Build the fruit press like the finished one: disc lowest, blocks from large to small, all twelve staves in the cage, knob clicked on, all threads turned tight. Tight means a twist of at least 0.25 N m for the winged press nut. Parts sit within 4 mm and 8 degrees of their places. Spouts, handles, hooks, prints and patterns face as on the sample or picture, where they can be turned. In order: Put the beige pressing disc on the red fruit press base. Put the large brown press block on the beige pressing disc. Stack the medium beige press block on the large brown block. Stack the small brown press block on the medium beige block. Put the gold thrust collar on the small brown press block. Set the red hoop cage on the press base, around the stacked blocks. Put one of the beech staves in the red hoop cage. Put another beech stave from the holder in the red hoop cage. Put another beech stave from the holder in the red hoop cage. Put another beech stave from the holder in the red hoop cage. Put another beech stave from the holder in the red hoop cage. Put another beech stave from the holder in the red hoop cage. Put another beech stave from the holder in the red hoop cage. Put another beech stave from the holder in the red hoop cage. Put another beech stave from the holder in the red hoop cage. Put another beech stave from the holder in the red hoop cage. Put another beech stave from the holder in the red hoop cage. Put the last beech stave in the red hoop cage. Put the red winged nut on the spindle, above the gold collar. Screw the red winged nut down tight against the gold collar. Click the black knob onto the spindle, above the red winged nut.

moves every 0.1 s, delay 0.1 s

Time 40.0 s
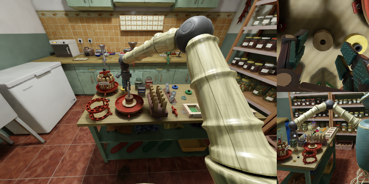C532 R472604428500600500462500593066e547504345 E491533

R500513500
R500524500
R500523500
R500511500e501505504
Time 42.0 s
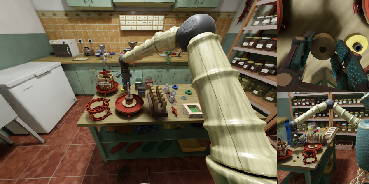C532 R472600427500600500462500593045e548502343 E491533

R506455472e515472475
R507459467e517472473
R507462464e518473471
R508463464e518474471
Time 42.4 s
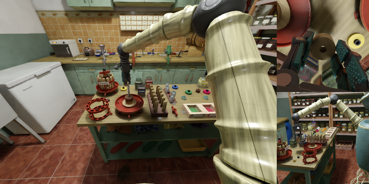C532 R475581415500600501462499593045e555489332 E491533

R508464463e518475470
R508463462e518477470
R508464463e518479470
R508464463e518480469
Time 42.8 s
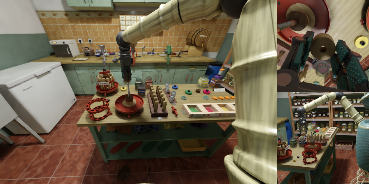C532 R478565399500600501462499593045e563478319 E491533

R508468463e517483470
R507475464e517486473
R504493476
R502509489
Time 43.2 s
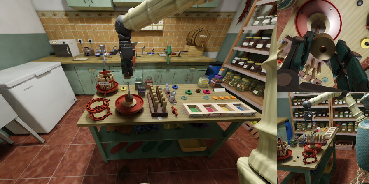C532 R482551383500600501462499593045e570470306 E491533

R500512498
R500504499
R501500499
hold
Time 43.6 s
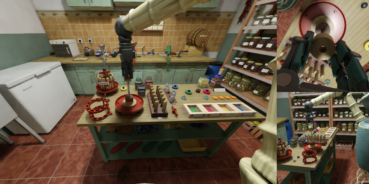C532 R482554380500600500462500593045e571470304 E491533

R499500500
hold
R498499499
hold
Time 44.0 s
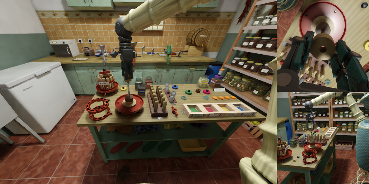C532 R482554380500600500462500593045e571470304 E491533

R499500500
hold
hold
hold
R500505500
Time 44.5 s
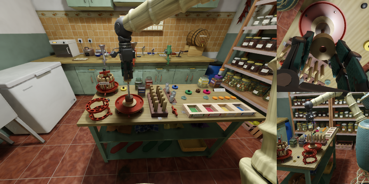C532 R482554380500600500462500593045e571470304 E491533

R500510500
R500512500
R500511500e502503504
R500515500e502504506
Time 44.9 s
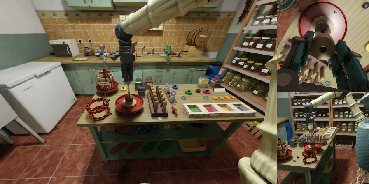C532 R482558380500600500462500593045e571470305 E491533

R499522500e500504507
R499529500e498504508
R499532500e497505509
R499533500e496506510
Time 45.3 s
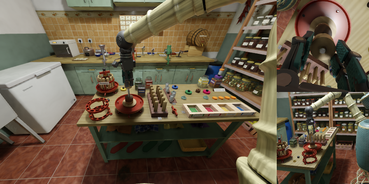C532 R482569380500600500462500593045e570472308 E491533

R499532500e495506510
R499530499e495506510
R499526499e495505509
R499519499e496504506
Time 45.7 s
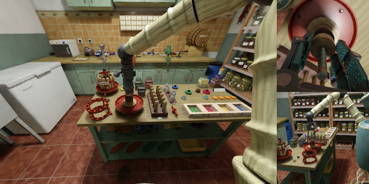C532 R482582380500600500462500593045e568475313 E491533

R499512500e497502504
Re499501502
R499501500
hold
hold
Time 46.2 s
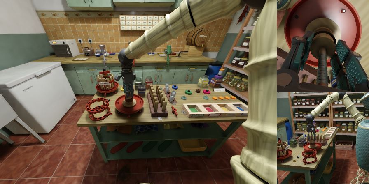C532 R482587380500600500462500593045e567476315 E491533

R499501500501500500517
hold
hold
R501499500500501500500
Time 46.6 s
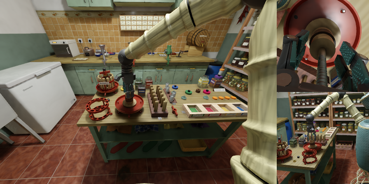C532 R482587380500600500462500593062e567476315 E491533

R501494500
R502486500500500500500
R511480503
R526479509e525500493
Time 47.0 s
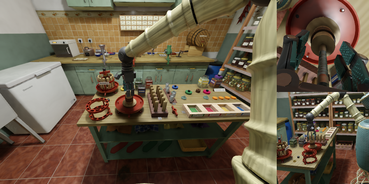C532 R483583381500600500463500593062e568475313 E491533

R539485514e534504495
R547496517e535506497
R549503517e533508499
R549505517e533509499
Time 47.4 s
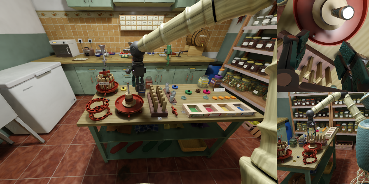C532 R500578387500600500463500593062e581476311 E491533

R550505517e532510498
R550505518e531510497
R550505517e531511497
R551505517e530512497
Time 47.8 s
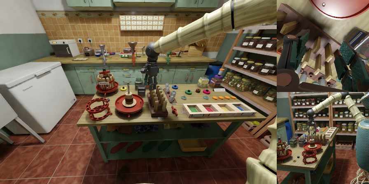C532 R522581394500600500463500593062e595480310 E491533

R551504517e528512496
R550504518e526512497
R549504518e525513497
R549505517e524514498
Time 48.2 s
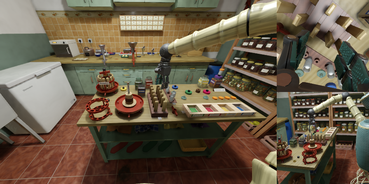C532 R545583402499600500463500593062e609486308 E491533

R549505517500500499494e523514498
R549504517e521514498
R549504518e520514498
R549504518e519514499
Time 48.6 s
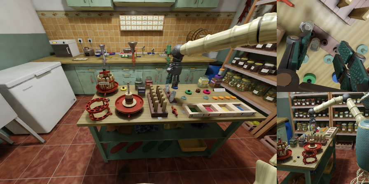C532 R566585409500600500463500593056e619492307 E491533

R550505518e519515500
R549505517e517515500
R550505517e515515501
R549504517e514515502
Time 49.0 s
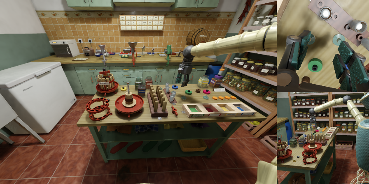C532 R588587417500600500463500593056e628500307 E491533

R549504518e513516503
R549505518e511516504
R549505517e509515505
R549503517e508515506
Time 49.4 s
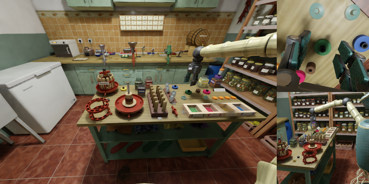C532 R611589425500600500463500593056e634507309 E491533

R549504517e507516508
R548505518e505517510
R545511517
R538521514
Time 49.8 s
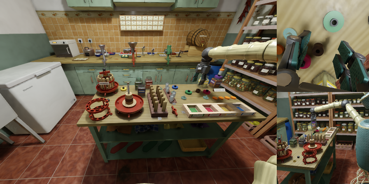C532 R632592432500600500463500593056e637515313 E491533

R526527510
R512526505
R502517501501500500500
hold
